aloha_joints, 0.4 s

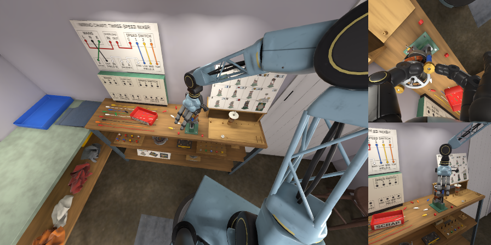R joints -15 29 43 109 -25 52 -91, 463 458 187, -1 0 -100, -95 31 1, 21, tips 0 -24 158, 30 113 166, 0 20 161, -30 109 169. Torso joints 530. Camera 14 242 805, 50 31 -81, 53 -85 0
[-0.266, 0.510, 0.757, 1.907, -0.445, 0.900, -1.585, 0.14, 0.000, -0.024, 0.158, 0.030, 0.113, 0.166, 0.000, 0.020, 0.161, -0.030, 0.109, 0.169, 0.530]

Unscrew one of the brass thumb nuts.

[-0.399, 0.463, 0.577, 1.904, -0.326, 0.868, -0.949, 0.19, 0.000, -0.029, 0.158, 0.030, 0.113, 0.166, 0.000, 0.025, 0.160, -0.030, 0.107, 0.170, 0.530]
